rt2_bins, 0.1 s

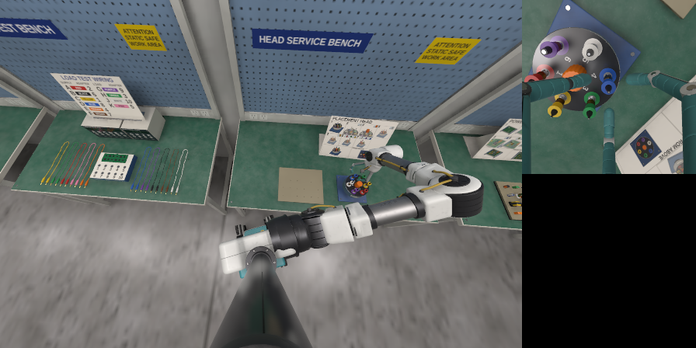R 245 -705 163, 3 -1 -100, 96 -27 3, 51, tips 0 -32 199, 27 16 200, -27 16 199. Base. Camera 28 -29 1179, 35 -9 -93, -26 -96 -1

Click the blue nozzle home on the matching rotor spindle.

0 125 135 142 128 129 128 168 128 128 128 128 128 128 128 128 128 128 128 128
